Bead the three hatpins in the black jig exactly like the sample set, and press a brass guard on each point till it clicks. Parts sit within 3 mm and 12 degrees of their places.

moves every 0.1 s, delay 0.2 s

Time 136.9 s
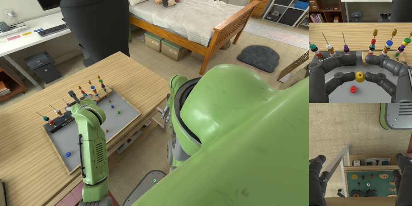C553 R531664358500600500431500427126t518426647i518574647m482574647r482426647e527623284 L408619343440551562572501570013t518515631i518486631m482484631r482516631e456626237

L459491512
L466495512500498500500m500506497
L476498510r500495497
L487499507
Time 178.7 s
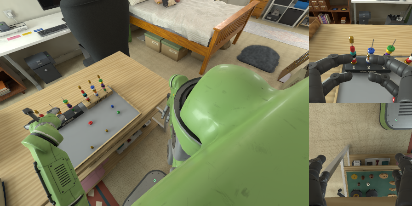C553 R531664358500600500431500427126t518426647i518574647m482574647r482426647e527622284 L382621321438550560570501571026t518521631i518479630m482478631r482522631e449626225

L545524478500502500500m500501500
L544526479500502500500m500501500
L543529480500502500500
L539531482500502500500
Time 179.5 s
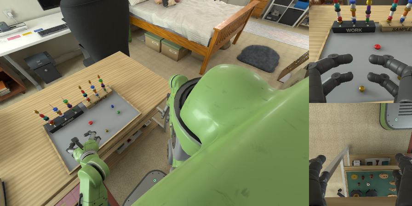C553 R531664358500600500431500427126t518426647i518574647m482574647r482426647e527622285 L417645305442550564574500567026t518521631i518479630m482479630r482521630e461632192

Le499506498
hold
hold
hold
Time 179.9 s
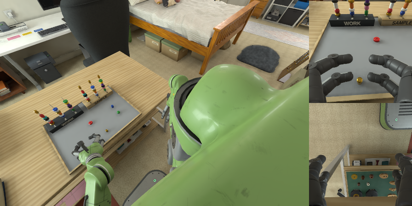C553 R531664358500600500431500427126t518426647i518574647m482574647r482426647e527622284 L419649304442550564574500567026t518521631i518479630m482479630r482521630e460633189

L500507498t500495500i500505500m500505500r500495500
L500513498t500489500i500510500m500510500r500490500
L500512499t500498499i500503499m500503499r500497499
L500509499t500501500i500501500m500501500r500499500
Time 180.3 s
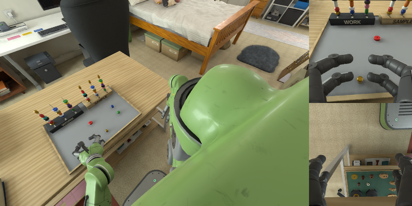C553 R531664358500600500431500427126t518426647i518574647m482574647r482426647e527622284 L419652304442551564574500567022t518519631i518481630m482481631r482519631e460634189

L500505499t500499500i500504500m500504500r500496500
Lt500497501i500504501m500504501r500496501
Lt500496500i500505500m500504500r500495500
Lt500500499i500501499m500501499r500499499
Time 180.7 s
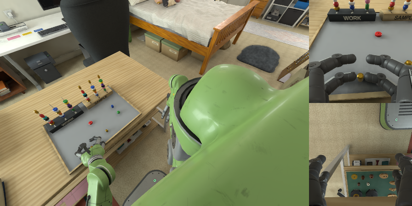C553 R531664358500600500431500427126t518426647i518574647m482574647r482426647e527622284 L419655304442551564574500567013t518515631i518486630m482486631r482514631e460634188

Lt500499498i500503498m500504497r500496497
hold
Lt500498500i500503499m500505498r500495498
hold
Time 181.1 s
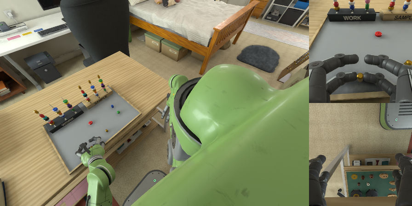C553 R531664358500600500431500427126t518426647i518574647m482574647r482426647e527622284 L419655304442551564574500567007t518513629i518490629m482488630r482512630e460634188

Lt500499500
L500497499
L500494500r500496498
L499483501
L497469502
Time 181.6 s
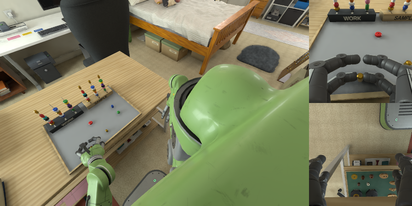C553 R531664358500600500431500427126t518426647i518574647m482574647r482426647e527622284 L419654304442551564574500567003t518511629i518492629m482488630r482512630e460634188

L491461506500499500500
L483458512
L476459518500498500500
L471463522500498500500
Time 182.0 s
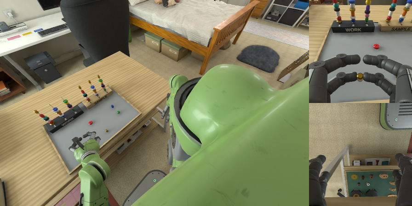C553 R531664358500600500431500427126t518426647i518574647m482574647r482426647e527622285 L416641306442551563574500568003t518511629i518492629m482488630r482512630e460633192

L468467524500498501500
L466471525500498501500
L465473527501498500500
L464476528501498500500
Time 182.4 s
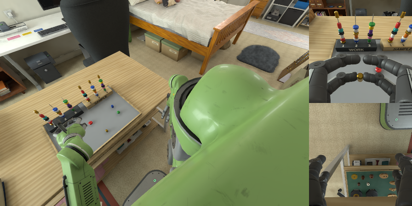C553 R531664358500600500431500427126t518426647i518574647m482574647r482426647e527622284 L403625316440550562572501570003t518511629i518492629m482488630r482512630e458631209

L464481528500498500500
L463483529500498500500
L465488528
L469492525501499500500
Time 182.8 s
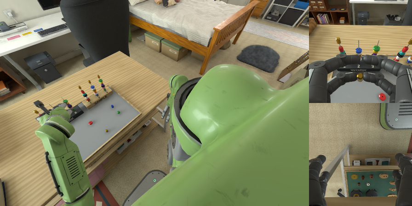C553 R531664358500600500431500427126t518426647i518574647m482574647r482426647e527622284 L386616329438551560570501572003t518511629i518492629m482488630r482512630e450625228

L477497519
L486499512
L493501505
hold
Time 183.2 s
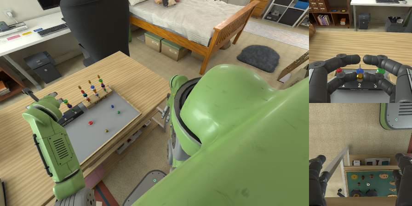C553 R531664358500600500431500427126t518426647i518574647m482574647r482426647e527622284 L374613340437551559569500573003t518511629i518492629m482488630r482512630e443619241

hold
L500499499
L496500503
L491500507
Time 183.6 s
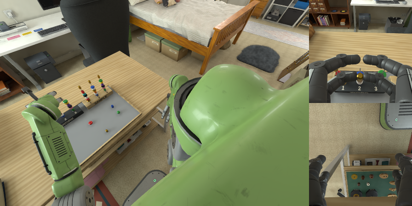C553 R531664358500600500431500427126t518426647i518574647m482574647r482426647e527622284 L373613341437550559569500573003t518511629i518492629m482488630r482512630e441618242

L490500509
L491501507
L494502504
L498502501
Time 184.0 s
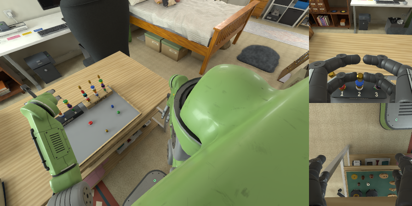C553 R531664358500600500431500427126t518426647i518574647m482574647r482426647e527622284 L369614344437550559569500573003t518511629i518492629m482488630r482512630e439617245

L500502499
L500503499
L500503499
L500503498
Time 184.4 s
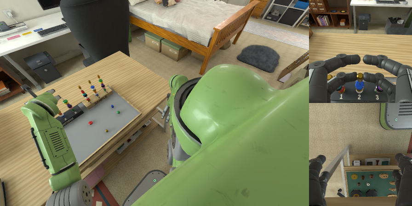C553 R531664358500600500431500427126t518426647i518574647m482574647r482426647e527622284 L368615345437550559569500573003t518511629i518492629m482488630r482512630e439617246

L500504498
L500504499
hold
hold
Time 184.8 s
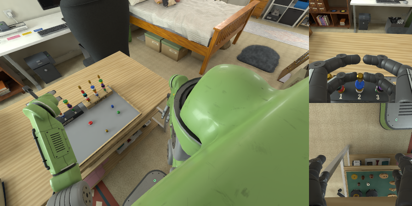C553 R531664358500600500431500427126t518426647i518574647m482574647r482426647e527622284 L368617345437550559569500573003t518511629i518492629m482488630r482512630e439617245

hold
hold
L500499498
hold
L500499498
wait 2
Li500499500m500504498
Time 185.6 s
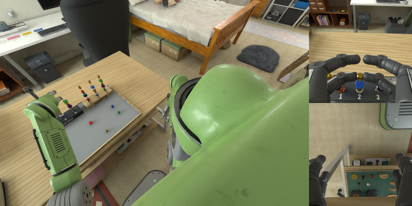C553 R531664358500600500431500427126t518426647i518574647m482574647r482426647e527622284 L368617345437550559569500573003t518511629i518492629m482488630r482512630e439618245

Lt500502501i500496501m500501499r500500499
Lt500504502i500493502m500497500r500503500
Lt500504501i500493501m500496500r500504500
Li500495501m500496500
hold
Lt500501500m500499500
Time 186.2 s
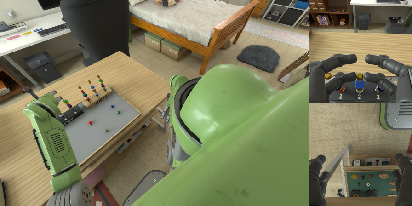C553 R531664358500600500431500427126t518426647i518574647m482574647r482426647e527622284 L368617345437550559569500573013t518515630i518486630m482485630r482515630e439618245

hold
L500498499
L500495499
L500493498
L500491498
L500492498
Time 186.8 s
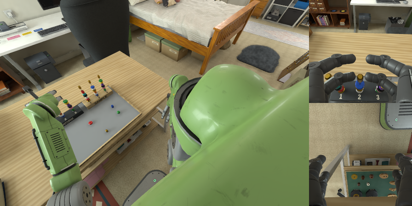C553 R531664358500600500431500427126t518426647i518574647m482574647r482426647e527622284 L368616345437550559569500573016t518516630i518484630m482484630r482516630e439617245

hold
hold
hold
Lt500495500i500505500m500505500r500495500
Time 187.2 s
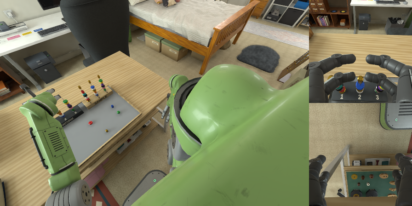C553 R531664358500600500431500427126t518426647i518574647m482574647r482426647e527622284 L368614345437550559569500573016t518516630i518484630m482484630r482516630e438616246

hold
Lt500495500m500505500r500495500
Lt500497500i500505500m500505500r500495500
Lt500497500i500505500m500505500r500495500
Lt500497500i500505500m500505500r500495500
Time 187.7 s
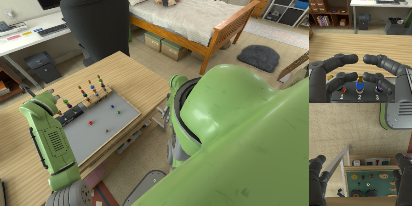C553 R531664358500600500431500427126t518426647i518574647m482574647r482426647e527622284 L368614345437550559569500573006t518511630i518489630m482488630r482511630e438616246

Lt500496500i500505500m500505500r500495500
Lt500496500m500504500
Lt500500499i500501499m500501499r500499499
Lt500498498i500504497m500504497r500495497
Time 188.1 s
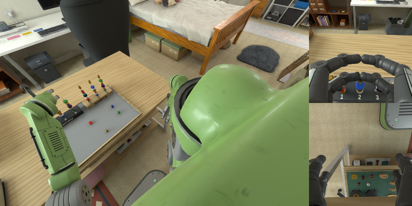C553 R531664358500600500431500427126t518426647i518574647m482574647r482426647e527622284 L368614345437550559569500573000t518507631i518494631m482493631r482507631e438616246

L500500499m500505497
L500502499i500504498
L501503499r500496498
L501504499
L500506498m500504498
